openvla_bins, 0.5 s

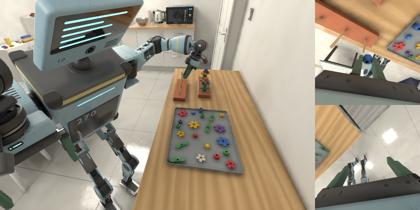R -226 139 311, 5 81 58, -64 47 -61, 110. L 187 -197 1055, -38 77 52, 5 57 -82, 26. Base. Camera 1429, -5 -81 -58

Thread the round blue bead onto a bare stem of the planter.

128 128 128 128 128 128 255 109 136 146 128 128 128 59 128 128 128
